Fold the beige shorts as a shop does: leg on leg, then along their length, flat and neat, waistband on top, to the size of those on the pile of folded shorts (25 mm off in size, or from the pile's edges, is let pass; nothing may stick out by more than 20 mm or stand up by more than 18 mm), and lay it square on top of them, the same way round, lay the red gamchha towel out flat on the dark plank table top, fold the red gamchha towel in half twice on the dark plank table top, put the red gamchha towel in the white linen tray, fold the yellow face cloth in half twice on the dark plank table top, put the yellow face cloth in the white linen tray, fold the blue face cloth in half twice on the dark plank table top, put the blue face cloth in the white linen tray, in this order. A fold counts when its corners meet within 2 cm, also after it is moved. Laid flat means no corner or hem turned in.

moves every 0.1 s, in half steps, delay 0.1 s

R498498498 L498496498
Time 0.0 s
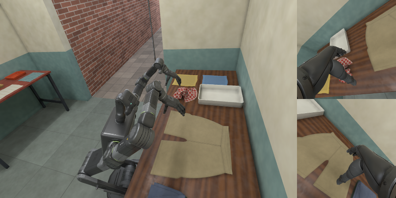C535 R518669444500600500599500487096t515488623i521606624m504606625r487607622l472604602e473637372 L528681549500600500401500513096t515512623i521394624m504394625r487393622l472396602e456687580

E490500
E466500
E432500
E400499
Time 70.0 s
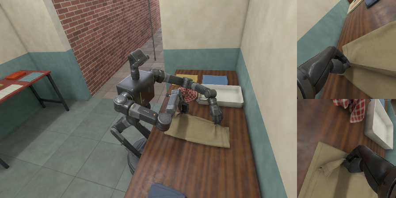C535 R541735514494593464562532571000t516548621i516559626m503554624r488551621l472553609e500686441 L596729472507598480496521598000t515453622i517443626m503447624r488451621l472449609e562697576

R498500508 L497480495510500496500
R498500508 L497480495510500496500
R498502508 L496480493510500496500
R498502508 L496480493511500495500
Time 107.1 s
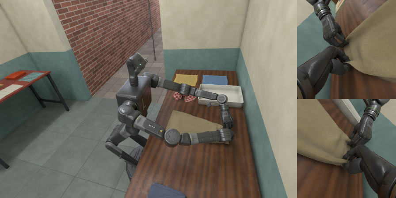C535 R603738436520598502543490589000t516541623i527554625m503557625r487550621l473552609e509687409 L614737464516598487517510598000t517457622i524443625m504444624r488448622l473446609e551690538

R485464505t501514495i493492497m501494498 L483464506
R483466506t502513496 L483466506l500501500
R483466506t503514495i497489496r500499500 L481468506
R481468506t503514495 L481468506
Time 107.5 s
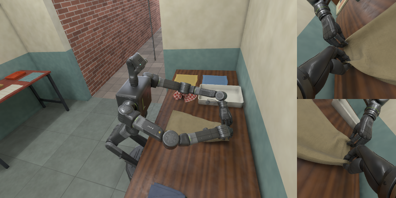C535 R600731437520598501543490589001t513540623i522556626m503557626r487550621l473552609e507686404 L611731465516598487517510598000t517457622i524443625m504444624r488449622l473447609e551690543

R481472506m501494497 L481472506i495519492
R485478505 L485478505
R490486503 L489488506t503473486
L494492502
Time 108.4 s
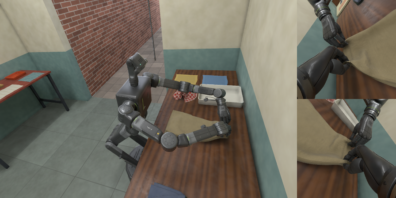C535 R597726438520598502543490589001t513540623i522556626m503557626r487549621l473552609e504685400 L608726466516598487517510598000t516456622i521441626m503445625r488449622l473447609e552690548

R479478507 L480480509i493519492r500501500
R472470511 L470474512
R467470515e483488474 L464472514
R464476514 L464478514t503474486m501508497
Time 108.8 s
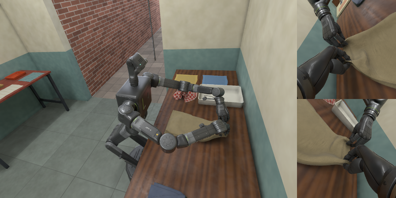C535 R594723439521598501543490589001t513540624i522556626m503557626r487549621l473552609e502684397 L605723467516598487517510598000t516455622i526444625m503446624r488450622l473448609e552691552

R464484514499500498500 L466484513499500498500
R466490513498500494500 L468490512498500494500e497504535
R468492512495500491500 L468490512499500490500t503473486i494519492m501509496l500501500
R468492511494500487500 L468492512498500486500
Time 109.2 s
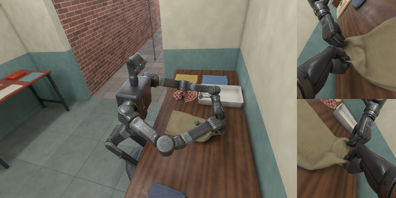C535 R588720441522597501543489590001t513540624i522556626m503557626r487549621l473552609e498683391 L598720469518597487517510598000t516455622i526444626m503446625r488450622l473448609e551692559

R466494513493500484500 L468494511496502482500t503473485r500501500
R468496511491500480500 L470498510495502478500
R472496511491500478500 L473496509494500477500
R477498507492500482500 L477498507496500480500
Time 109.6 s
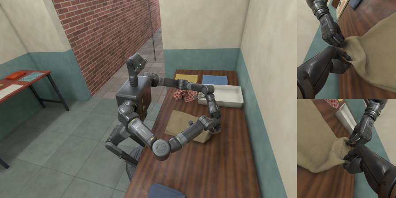C535 R582719444533594496542489590001t513540624i522556626m503557626r487549621l473552609e492684386 L593719471529594484519510598000t517455622i530445625m503446625r488451622l473449609e549694567

R484498507494500487500 L485498505498500486500
R490498503496500493500
hold
hold
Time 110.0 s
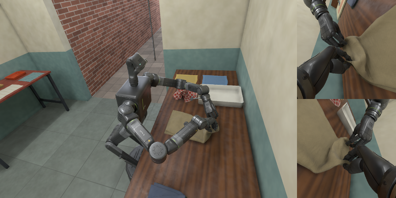C535 R580718445542590491541490591001t513540624i522556626m504557626r487549621l473552609e488685383 L590719472539590482520510597000t517455622i530445625m503446625r488451622l473449609e547696571

L498496501499500498500
hold
hold
hold
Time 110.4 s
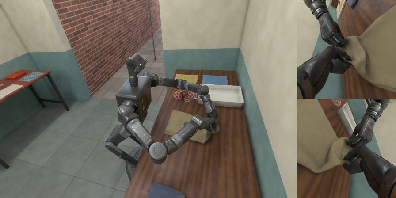C535 R580718444542590491541490591001t513540624i522556626m504557626r487549621l473552609e488685383 L590719472539590482520511597000t517455622i530445625m503446625r488451622l473449609e547696571

B495500500
B486500500
L494496502 B473500500
R490492503 B462501500
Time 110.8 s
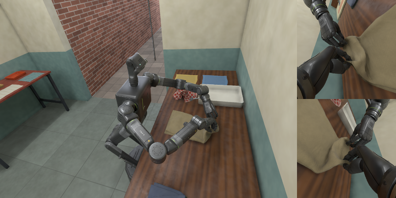C535 R578719445541591491541490591001t513540624i522556626m504557626r487549621l473552609e485685384 L589719473539590482520511597000t517455622i530445625m503446625r488451622l473449609e545696572

B451501500
B444501500
B438500500
B435500500
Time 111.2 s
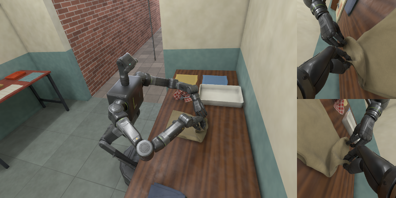C535 R559718452542590491541490591001t513540624i522556626m504557626r487549621l473552609e467685390 L569718480539590482520511597000t517455622i530445625m503446625r488451622l473449609e526696579

B434500500
B435501500
B440501500
B446501500
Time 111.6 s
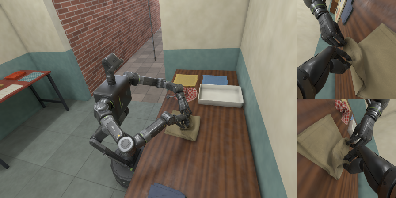C535 R532718460542590491541490591001t513540624i522556626m504557626r487549621l473552609e440685399 L543718488540590482520511597000t517455622i530445625m503446625r488451622l473449609e500696587

B453500500
B463500500
B475500500
B488500500
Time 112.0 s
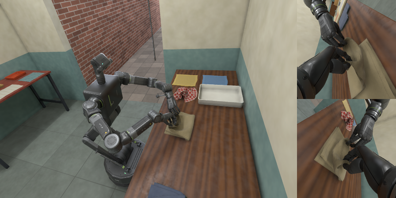C535 R512718467542590491541490591001t513540624i522556626m504557626r487549621l473552609e421685406 L523718495540590482520511597000t517455622i530445625m503446625r488451622l473449609e480696594

hold
hold
hold
hold
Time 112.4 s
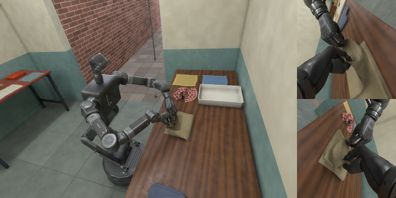C535 R510719468542590491541490591001t513540624i522556626m504557626r487549621l473552609e418685407 L521719496539590482520511597000t517455622i530445625m503446625r488451622l473449609e477696595

hold
R496496501 L496496501
hold
hold
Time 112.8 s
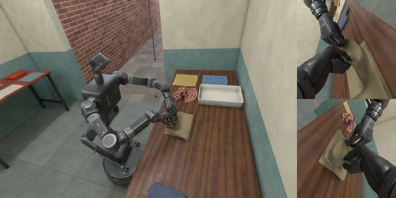C535 R510718468542590491541490591001t513540624i522556626m504557626r487549621l473552609e418685406 L521718496540590482520511597000t517455622i530445625m503446625r488451622l473449609e477696595

hold
hold
hold
R492498502499500496500 L493498504499500496500
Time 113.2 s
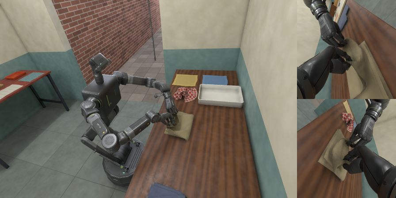C535 R510719468542590491541490591001t513540624i522556626m504557626r487549621l473552609e418685407 L521719496539590482520511597000t517455622i530445625m503446625r488451622l473449609e477696595

R489500504498500492500 L489500506498500492500
R485504507496500489500 L485504507496500489500
R482504508495500485500 L482504508495500485500
R480506511494500483500 L480506511494500483500
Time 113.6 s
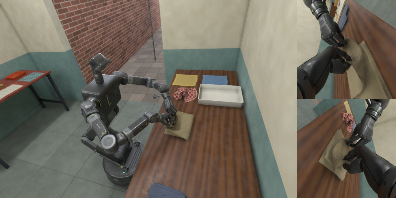C535 R508719469547588490541489591001t513540624i522556626m504557626r487549621l473552609e416686405 L519719496544588481520511597000t517455622i530445625m503446625r488451622l473449609e476697597

R480506509494500481500 L480506511494500483500
R480508509494500483500 L480508511494500483500
R480508509494500483500 L480508509494500483500
R480508509494502483500 L479510507494500483500
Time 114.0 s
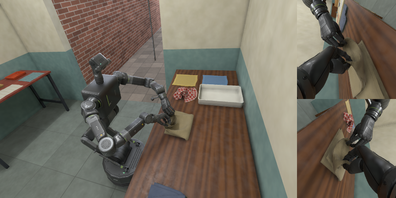C535 R505721470557581486539488591001t513540624i522556626m504557626r487549621l473552609e412689404 L516721498554581477522513597000t517455622i530445625m503446625r488451622l473449609e473701602

R480510509494500483500 L479510507494500483500
R480510509494500483500 L479510507494500483500
R479510507494500483500 L479510507494500483500
R479512507494500481500 L479510507494500483500
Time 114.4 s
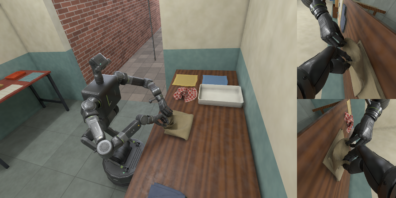C535 R502723472566573483538487592001t513540624i522556626m504557626r487549621l473552609e407693403 L513723499563573474523514596000t517455622i530445625m503446625r488451622l473449609e468704607

R479512507494500481500 L479512507496500482500
R479514507494500483500 L479514507496500480500
R481514506494500483500 L479514507494500481500
R481516506494500483500 L479516507494500483500
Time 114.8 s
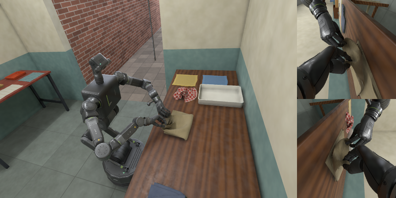C535 R499725473574564480536486592001t513540624i522556626m504557626r487549621l473552609e402700403 L509725500572564472525514596000t517455622i530446625m503446625r488451622l473449609e463709610

R479514507494500481500 L481516506494500483500
R478516505494500481500 L480516504494500483500
R479518507494500483500 L481518506494500483500
R481518506494500483500 L479518507494500483500
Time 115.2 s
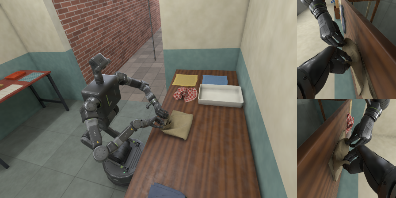C535 R495728474582553478534485593001t513540624i522556626m504557626r487549621l473552609e396707405 L506728502579554470526515595000t517454622i530446625m503446625r488451622l473449609e457715613

R481520506494500483500e465534516 L479520507494500481500t503473485
R481520506494500483500e463536516 L480520504494500481500
R481522506494500483500e461538521 L482522504494500483500
R485520505495500485500e464534520 L487520504496500487500
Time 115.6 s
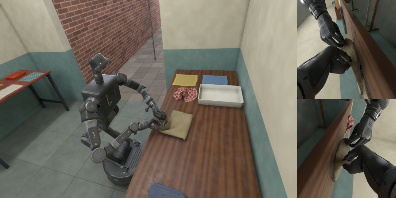C535 R492732475587543476533485593001t513540624i522556626m504557626r487549621l473552609e389714408 L502732503585542468528516595000t517454622i530446625m503446625r488451622l473449609e448721614

R489514504496500489500 L489514504496500489500
R494508502 L492508502
R496502501
hold
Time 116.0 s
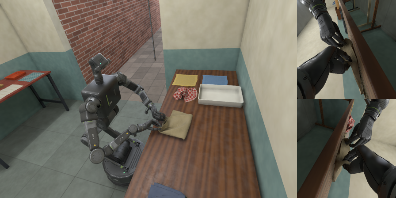C535 R490735475590537476532485594001t513540624i522556626m504557626r487549621l473552609e383719411 L501735503587536467529516594000t517454622i530446625m503446625r488451622l473449609e441725615

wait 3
R500498500 L500498500
R504498499 L502498499
L504500499
L502500499
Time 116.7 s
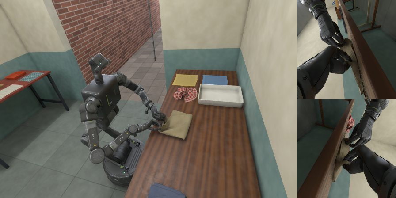C535 R491735475590537476532485594001t513540624i522556626m504557626r487549621l473552609e383719411 L501735503587536467529516594000t517454622i530446625m503446625r488451622l473449609e442725615

hold
hold
R498500501499500496500 L498500501499500496500
R498502501498500492500 L499500503498500492500
R498502501496500487500 L499502503496500487500
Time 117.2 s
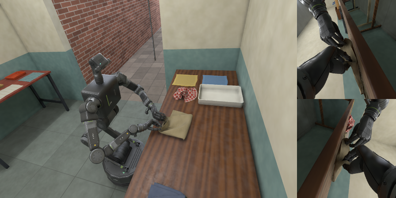C535 R491735475590535476531485594001t513540624i522556626m504557626r487549621l473552609e383719411 L501735503588535467529516594000t517454622i530446625m503446625r488451622l473449609e441725614

R500502500494502483500 L499502503494500483500
R500504500494500481500 L496504501494500483500
R499504498494500483500 L496502501494500483500
R499502498496500482500 L499502503494500481500
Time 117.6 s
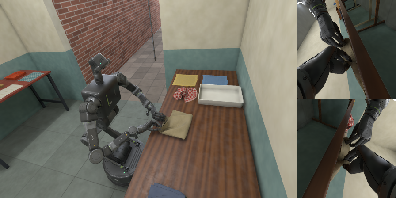C535 R491735475594524474530485594001t513540624i522556626m504557626r487549621l473552609e378725416 L501735503591525466531516594000t517454622i530446625m503446625r488451622l473449609e436729614

R500504500494500481500 L499504503494500481500
R500504500494500481500 L499504503494500481500
R500504500494500481500 L499504503496498482500
R500502500494500481500 L499502503494498483500m502510495
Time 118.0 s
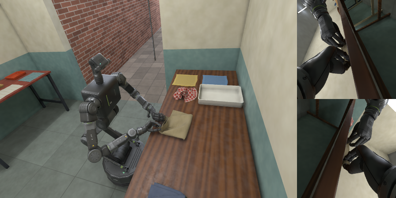C535 R491736475596512474528484595001t513540624i522556626m504557626r487549621l473552609e372731424 L501736504593511465533516593000t517454622i530446625m503446625r488451622l473449609e428733612

R500504500494502483500 L499504503494500483500
R500504500494502483500 L499504503494500481500
R500506500494500483500 L501504502496500480500
R501504497495500485500 L501504502495500485500
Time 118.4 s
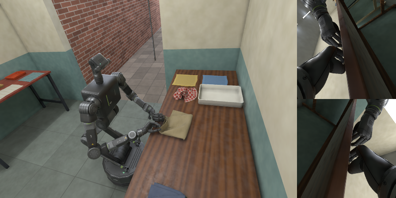C535 R491736475596499473526485595001t513540624i522556626m504557626r487549621l473552609e366738437 L500736504594499465535515593000t517454622i530446625m505446625r488451622l473449609e421737608

R501504497496500489500 L501504502497500490500
hold
hold
hold
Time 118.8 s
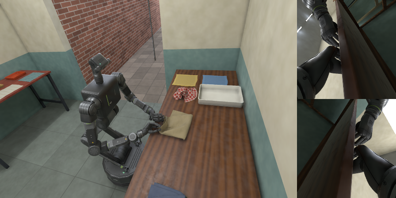C535 R491737475596492474525485596001t513540624i522556626m504557626r487549621l473552609e363741446 L500736505593492465536514592000t517454622i530446625m505446625r488451622l473449609e417739605

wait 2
L502500499499500498500
hold
L502500499
R501500497
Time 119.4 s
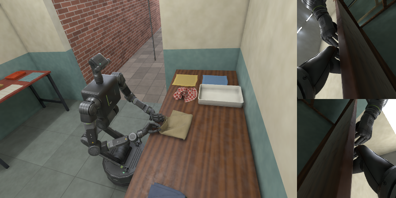C535 R491737475596492474525485596001t513540624i522556626m504557626r487550621l473552609e363741446 L500736505593492465536514592000t517454622i530446625m505446625r488451622l473449609e416739605

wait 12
Lt502473485m500510495
Rt503511496i498491497m501494498r500501500l500501500 Lt501479489i490514494m500508496r500499500l500499500
Rt502504499i499496499m501497499r500504500l499504501 Lt499493497i491507497m500503498r500495500l500496500
Rt502498500i499500499m500499499r500507500l499506500 Lt499506502i494501499m500499500r500493500l500494500
Rt502498500i499500499l500506500 Lt500509502i497501499m500499499r500493500l499493500
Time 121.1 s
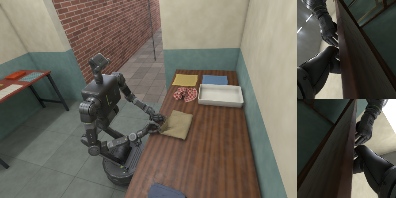C535 R491737475596492474525485596003t513539624i522556626m504557626r487552621l472554609e363741446 L501736505593492465536514592000t515455622i523443626m504444626r488448622l473446609e416739605

Rt502499500i499500499 Lt501509502i498501499m501499499l500496500
Rt502498500i500501499m500501499r500503500l500504500 Lt501506501i498500500l500498500
R499498496t502495501i500505500m500505500r500505500l500505500 L501498504t500507500i499495500m500495500r500495500l500495500
R496498495t502497500i500503500m500503500r500503500l500502500 L500498506t500501500i500498500m500498500r500498500l500498500
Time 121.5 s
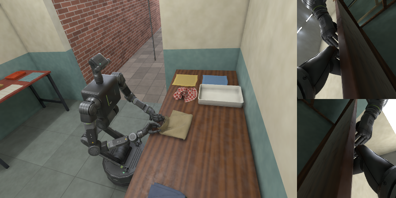C535 R491737475596492474525485596008t515535624i521558625m504558625r487558621l472560609e363741446 L501736505593492465536514592007t515465625i520443625m504443625r488443622l472441609e416739605

R493500492t501493500i500507500m500506500r500507500l500506500 L499500511t500504500i501494500m500494501r500493500l500493500
R491500490t500499500i500501500m500501500r500502500l500502500 L498500513t500501500i501498500m500498500r500498500l500498500
R490500489t499495500i500506500m500506500r500506500l500507500 L497500516t500506500i500493500m500493500r500493500l500493500
R486498490t499499500i500502500m500502500r500502500l500502500 L495498516t500501500i500499500m500499500r500499500l500499500
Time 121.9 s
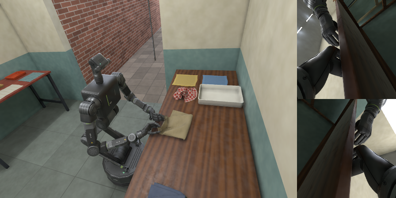C535 R489736473596492474525485596018t516530625i521563625m504563625r487563621l472565609e362741446 L500736507593492465536514592016t515469625i521438625m504438625r488437622l472435609e416738606

R474498490t499494500i500507500m500507500r500507500l500507500 L484498522501500502500t500505500i500495500m500495500r500495500l500494500
R457496491501500502500t500499500i500501500m500501500r500501500l500501500 L470496531501500504500t500501500i500499500m500499500r500499500l500499500
R439492493502500506500t500494500i500505500m500506500r500506500l500506500 L452494539502500508500t500506500i500494500m500494500r500494500l500494500
R427490494503500510500t500499500i500501500m500501500r500501500l500501500 L443490544503500510500t500501500i500499500m500499500r500499500l500499500
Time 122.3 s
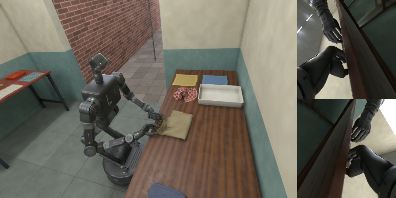C535 R483736471596493474525485596028t515526625i521568625m504568625r487568621l472570609e356740444 L496736512593493465536515592024t515473625i521433625m504433625r488433622l472431610e413737611

R442488496504500511500t500494500i500506500m500506500r500506500l500506500 L455488536504500511500t500506500i500495500m500494500r500495500l500495500
R467488496504502511500t500490500i500509500m500509500r500509500l500508500 L478488524504498511500t500510500i500491500m500490500r500491500l500491500
R492486494506502511500r500509500l500508500 L499488515502498514500t500511500i500490500m500490500r500490500l501490500
R499488492506502513500i500505500l500505500 L506488511502498514500
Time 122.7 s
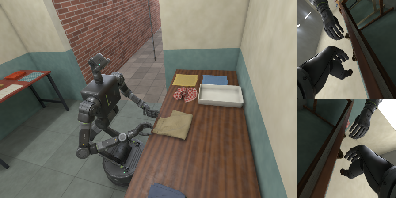C535 R473734470596501473527485595045t515517625i521577625m504577625r487577621l472579609e347734437 L488734519594502465534515593042t515481625i521425625m504424625r487424622l472422610e407732620

R502484493506502513500 L505484509502498514500
R500484494508502512500 L504482507501496516500
R501480496511504513500e526472445 L504482505501496516500
R501480496511506513500e530468444 L504480505499496517500
